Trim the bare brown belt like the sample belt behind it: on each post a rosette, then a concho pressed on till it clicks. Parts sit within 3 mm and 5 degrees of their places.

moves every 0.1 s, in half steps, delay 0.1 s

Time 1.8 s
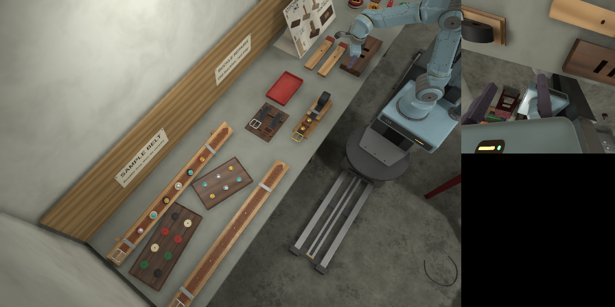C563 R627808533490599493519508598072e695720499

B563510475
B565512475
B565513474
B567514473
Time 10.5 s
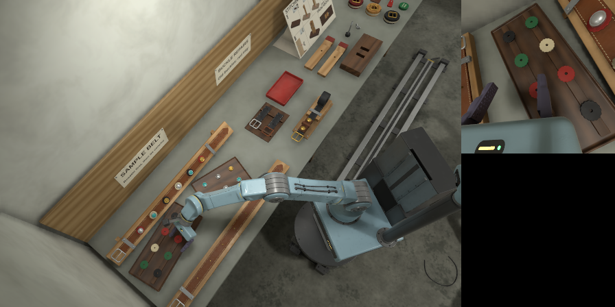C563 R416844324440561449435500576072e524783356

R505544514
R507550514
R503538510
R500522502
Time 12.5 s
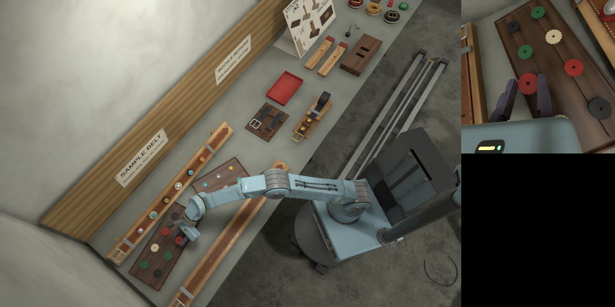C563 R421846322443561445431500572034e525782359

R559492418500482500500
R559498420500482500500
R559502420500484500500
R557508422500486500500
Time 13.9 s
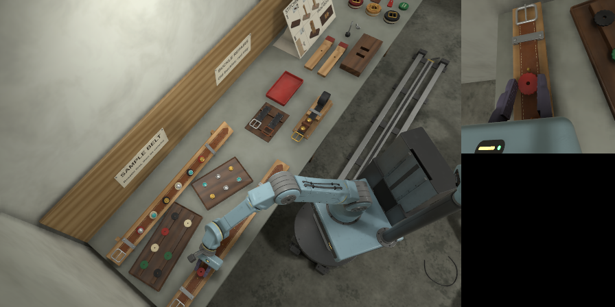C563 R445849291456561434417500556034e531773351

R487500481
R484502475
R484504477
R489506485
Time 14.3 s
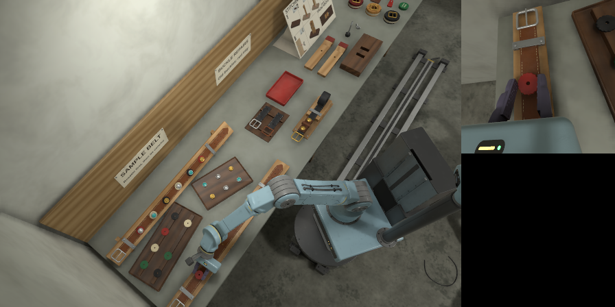C563 R442849287456561434417500556034e530775348

R495504492
R500504498
R500508500
R498512502
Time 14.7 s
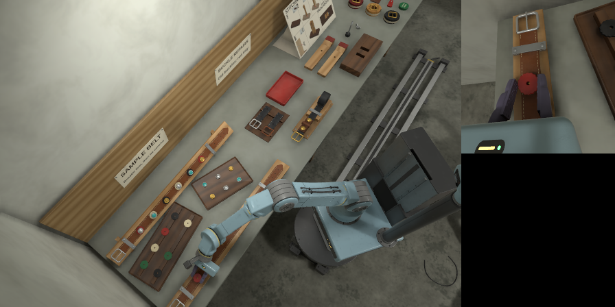C563 R441850285456561434417500556034e529777346

R500512500
R500508500
hold
hold
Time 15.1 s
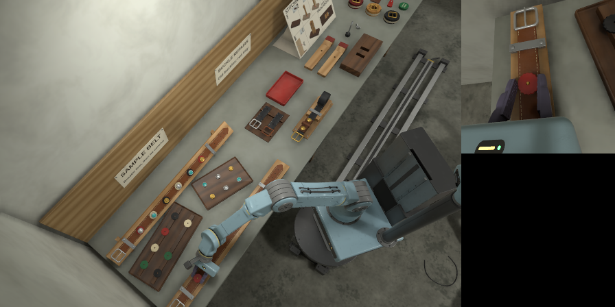C563 R441853285456561435417500556034e528778346

hold
R500500500500500500511
hold
hold
hold
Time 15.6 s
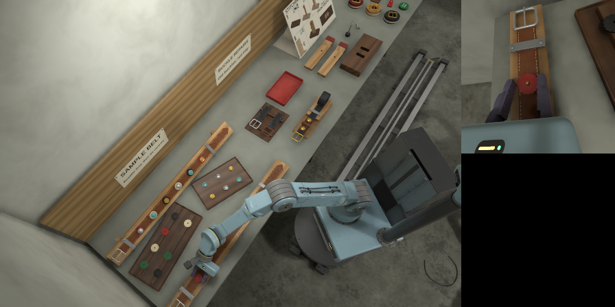C563 R441853285455561434417500556043e528778346

hold
hold
R498486500
R492470505500502500500
R471462522500508500500
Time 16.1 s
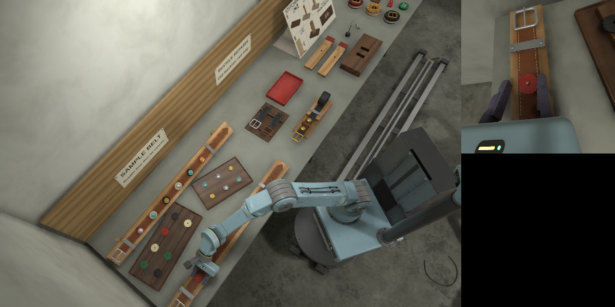C563 R441852285456561434417500556045e528778346

R447464542498514500500
R427474553498520502500
R416488560498524502500
R412498564496528502500
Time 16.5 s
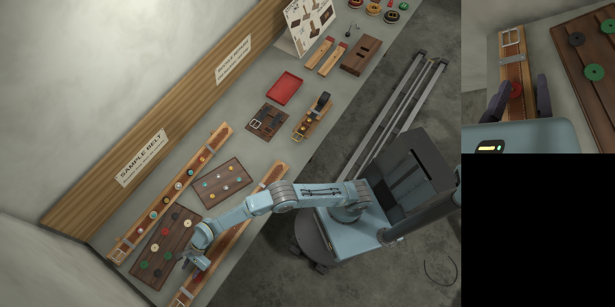C563 R430844293449560439423500564045e528779345

R414500566496530504500
R422498559496530506500
R431500553498530504500
R441502546498528504500
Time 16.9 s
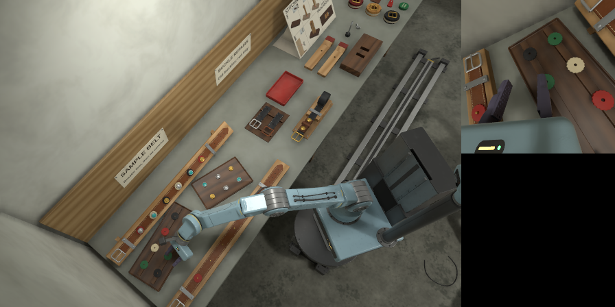C563 R412844306435558450439500579045e522790344

R450504537498524504500
R458508533498522502500
R462510531500522502500
R468516526500520502500
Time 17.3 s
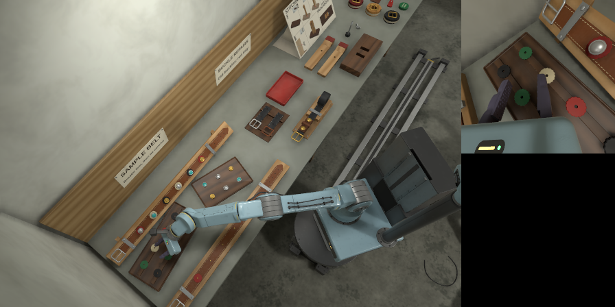C563 R400844315426556462455500589045e518801342

R473518522500518500500
R481520515500514500500
R488520507500508502500
R494512504500504502500
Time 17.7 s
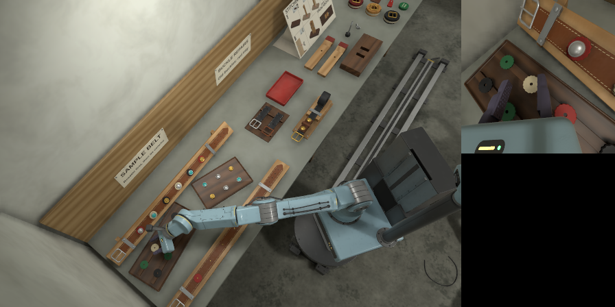C563 R394849320422556472467500594045e516813341

hold
hold
hold
hold
R502512496
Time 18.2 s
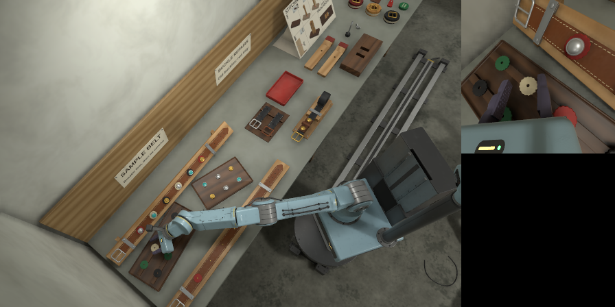C563 R394850320421555474468500595045e515814341

R503524492
R501524492
R500518498
R500510502
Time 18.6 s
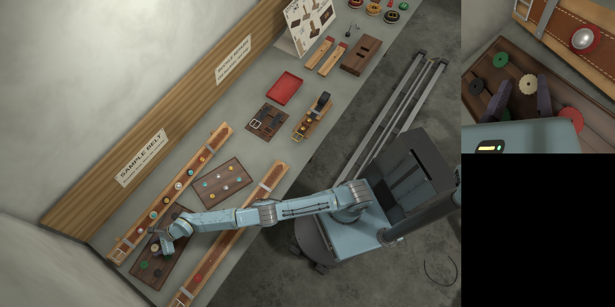C563 R394854319421555474468500595045e515815340

hold
R500500500
R500502498500500500487
hold
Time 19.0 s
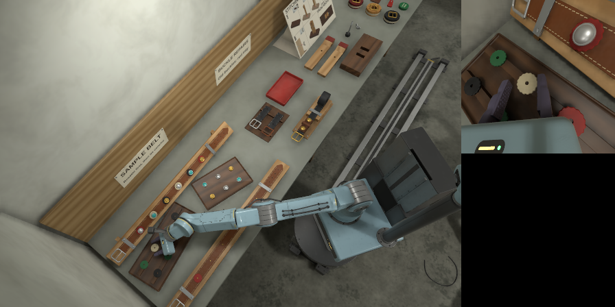C563 R394855319421555474468500595045e515816340

R500500500
hold
hold
hold
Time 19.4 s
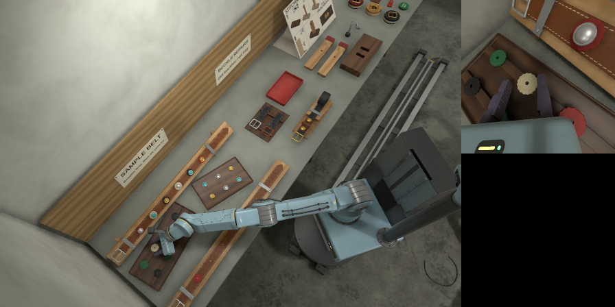C563 R394855319421555474468500595041e515816340

R500500500500500500496
hold
hold
R500486500
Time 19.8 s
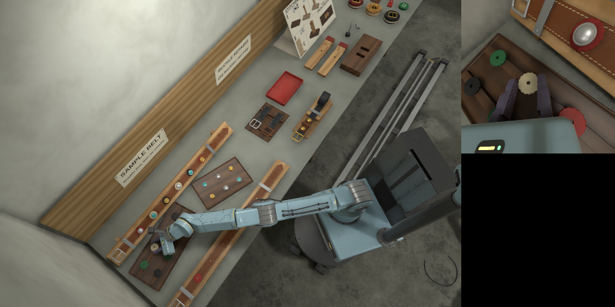C563 R394855319421555474468500595033e515816340

R502472500
R510462495500496500500
R516460493500490500500
R523466490500486500500
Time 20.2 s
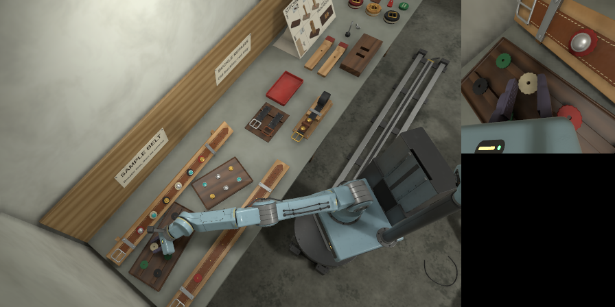C563 R395850319421555473467500594033e516812340

R531478488500484500500
R535486484500484500500
R535490484500484498500
R537494486500482498500
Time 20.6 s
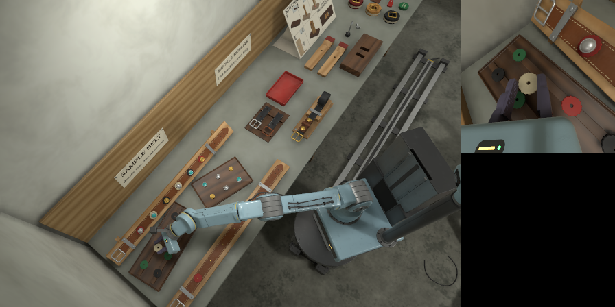C563 R401845316424555464457500590033e519798342

R541496483500482500500
R545498481500482500500
R551500479500480500500
R559500478500480500500
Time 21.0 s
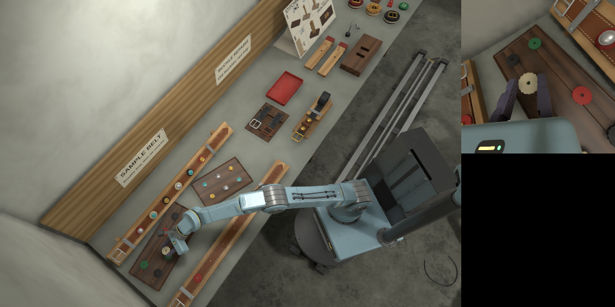C563 R410844312430555454445500584033e523788348

R568500473500478498500
R580500467500476498500
R590502464500474500500
R596504464500474500500
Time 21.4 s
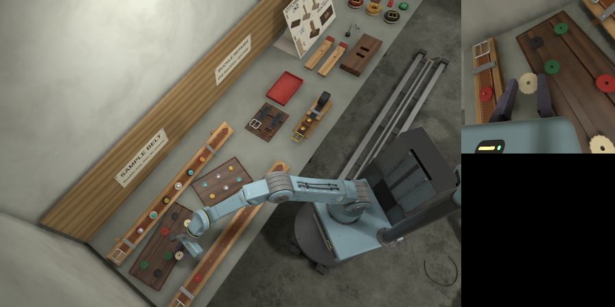C563 R425843307439555444432500574033e527778356

R592508466500478500500
R578514471500482498500
R559520478500486498500
R535522488
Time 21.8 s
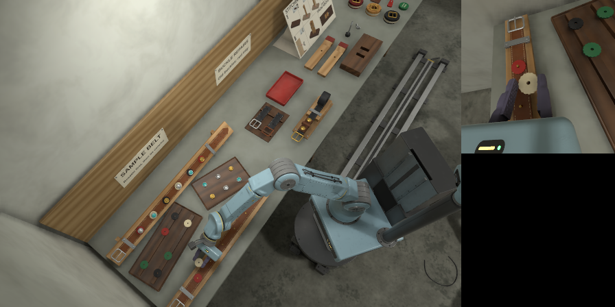C563 R445845299449555434421500561033e532771364

R520520495500498500500
R508512497500498500500
hold
hold
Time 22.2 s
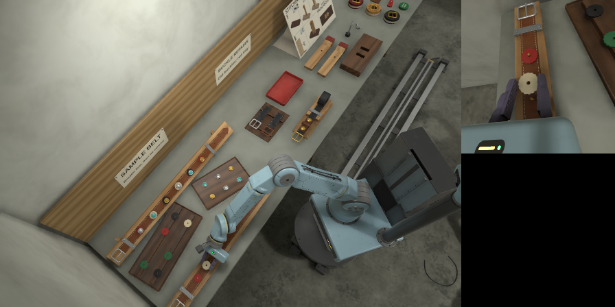C563 R450848297451555432419500558033e531772368

hold
hold
R507502508
R513502517
R516502523
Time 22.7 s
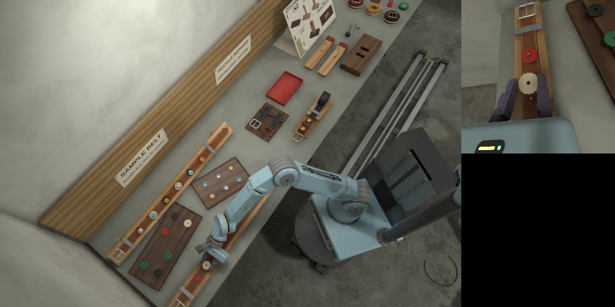C563 R451849298451555432419500558033e531772368

R515504519e506498528
R511506511e501502522
R505506508
R502508502
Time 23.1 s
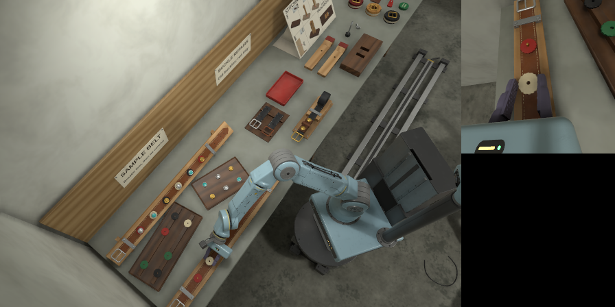C563 R454849302451555432419500558033e532771374

R500510502
R500512500
R500512500
R500508500
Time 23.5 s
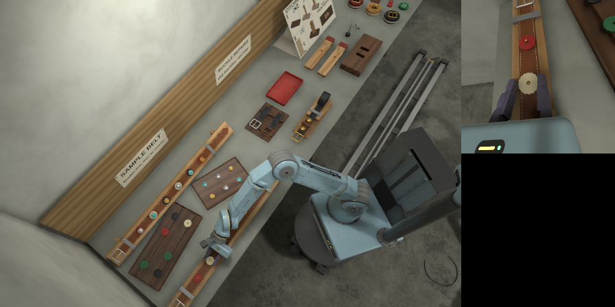C563 R454851302452555432419500558033e531772375

hold
hold
R500500500500500500511
hold
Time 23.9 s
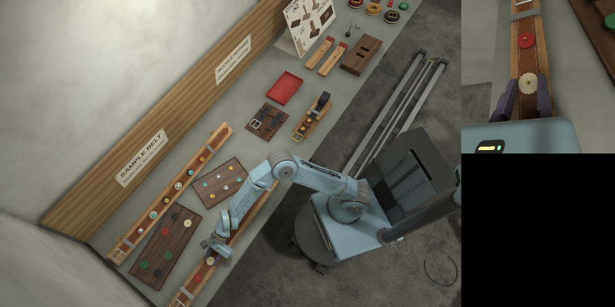C563 R454853302451555432419500558033e531773375

hold
hold
hold
hold
R498486500
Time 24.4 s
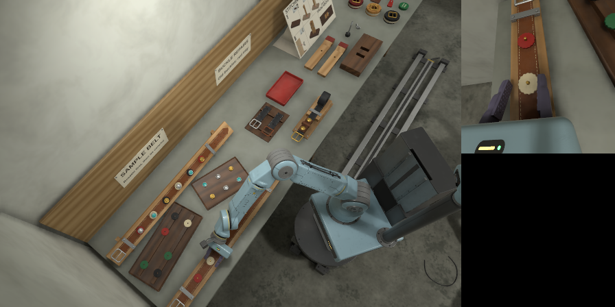C563 R454853302451555432419500558044e531773375

R492472501500502500500
R470464498500504500500
R441464494500506500500
R425474487500508500500
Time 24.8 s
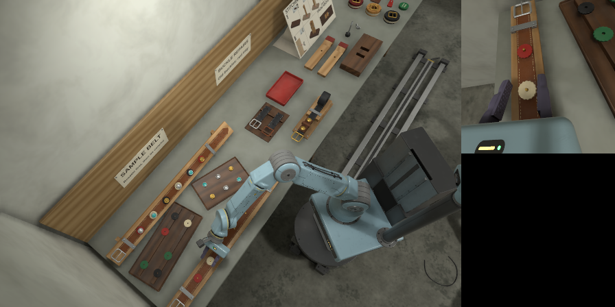C563 R449847302450555433420500560044e532771372

R417484483500510500500
R413496486498514500500
R417500485498516502500
R423500487498518502500
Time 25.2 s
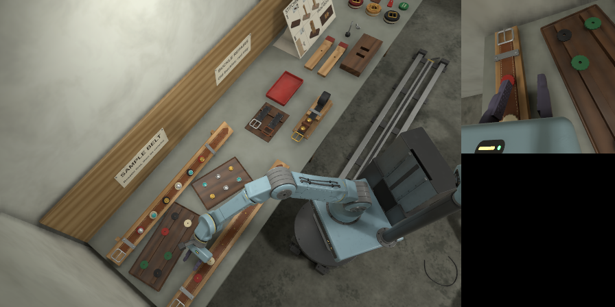C563 R431844299445555437425500566044e528776357

R429500489500520500500
R437502492500520500500
R447502491498518502500
R456502495498518502500
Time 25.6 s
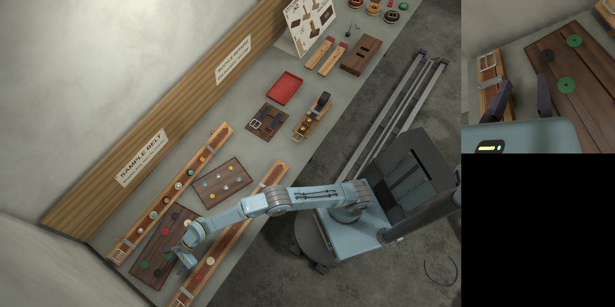C563 R416844296436555445435500576044e524786344

R462502497500518500500
R466504496500516500500
R470506496500516500500
R472506500500516502500
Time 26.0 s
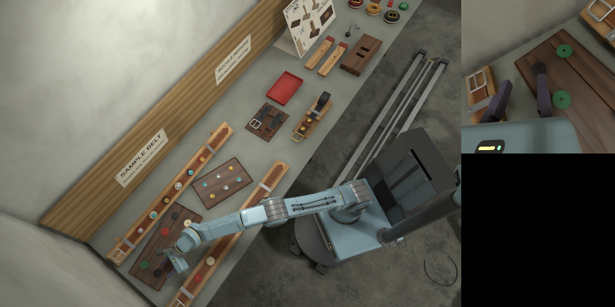C563 R408844295430554454445500583044e522795336

R476506498500516502500
R476508502500514500500
R480508497500514500500
R480512499500514500500
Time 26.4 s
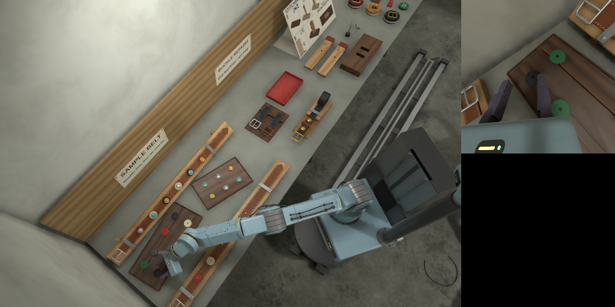C563 R403846295425554462455500589044e521804330

R484512499500512502500
R486518499500510502500
R490516499500508500500
R494512500
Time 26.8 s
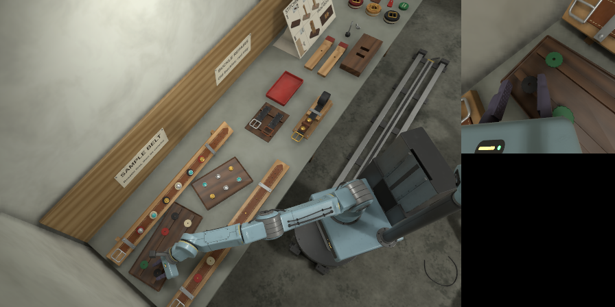C563 R400849294422554468462500593044e519813328

R498504500500502500500
hold
hold
hold
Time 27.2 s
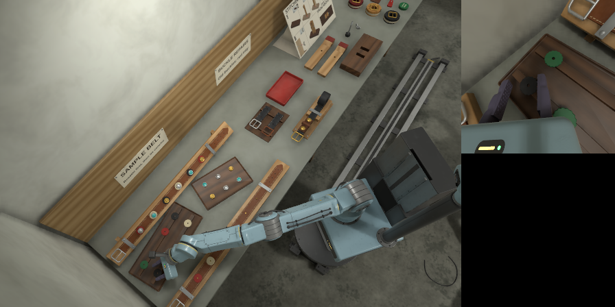C563 R399850294421554470464500593044e519817328

hold
R500506498
R500512496
R502518494
R502520496
R500518498
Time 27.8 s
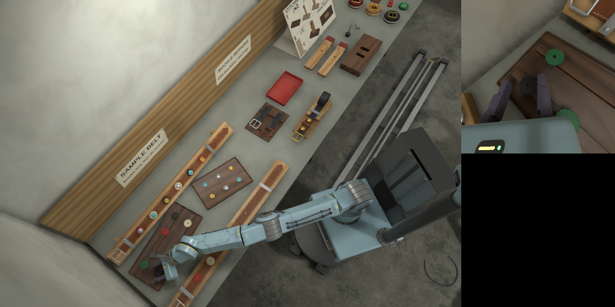C563 R399852293421554470464500593044e519818328

R500514500
R500506500
hold
hold
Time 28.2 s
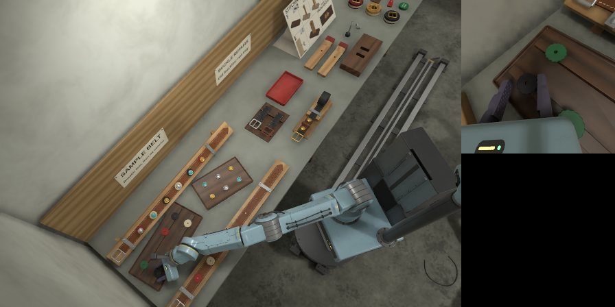C563 R400855293421554470464500593044e519819327

R500500500500500500487
hold
hold
hold
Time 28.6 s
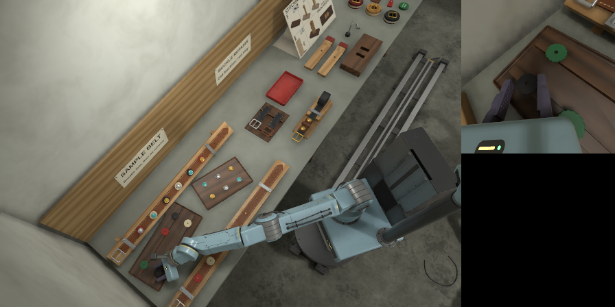C563 R399855293421554470464500593036e519819327

hold
hold
R500486500500500500496
R502470500
R506462502500496500500
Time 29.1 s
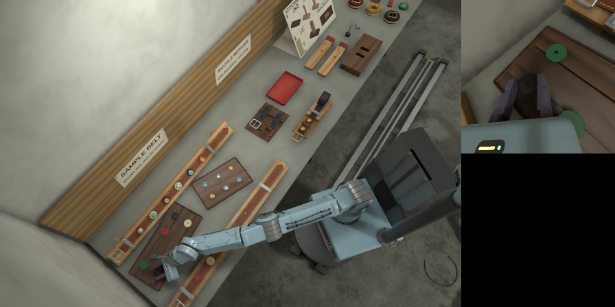C563 R399854293421554470464500593034e519819327

R510466503500492500500
R512472505500490500500
R518478503500488500500
R520486505500488500500
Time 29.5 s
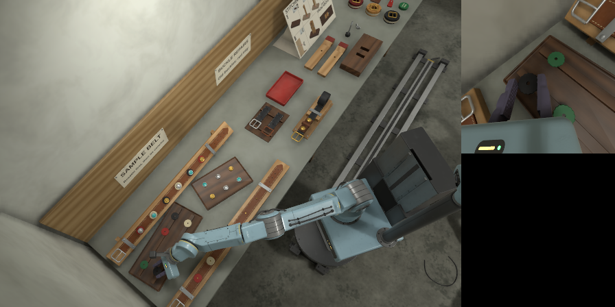C563 R401847294423554466459500591034e520810328

R522488505500486500500
R522492505500486498500
R522492507500486500500
R524494506500486500500
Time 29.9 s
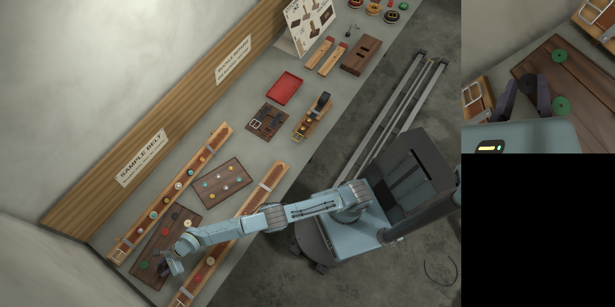C563 R406844295427554458450500587034e522799332

R527496508500486500500
R531498508500484500500
R533498508500484498500
R537498512500484498500
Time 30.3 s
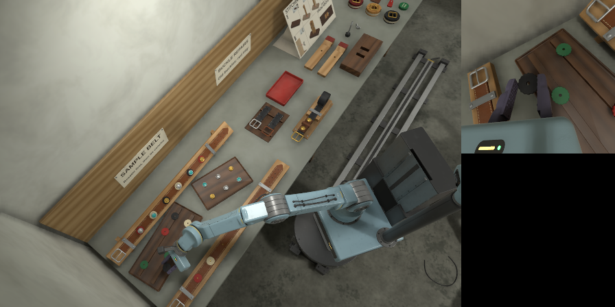C563 R412843296432554451441499581034e523791340

R541500513500484500500
R549500517500482500500
R559502518500480500500
R572500523500480500500
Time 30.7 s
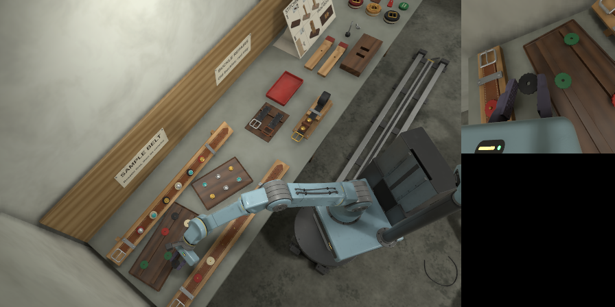C563 R421843299439554442431500573034e525783350

R578500527500480500500
R584500528500482498500
R588502530500484498500
R592504532500486500500
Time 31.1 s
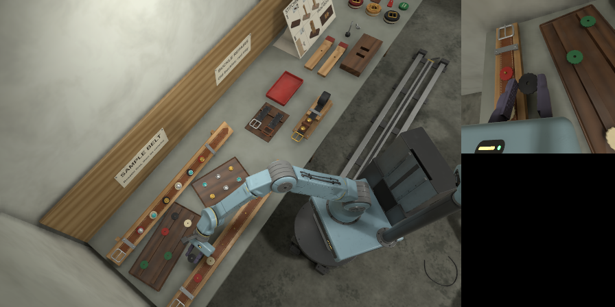C563 R438843305447554434422500562034e530773364

R592510534500488500500
R580516529500492498500
R564522522500494498500
R539526515
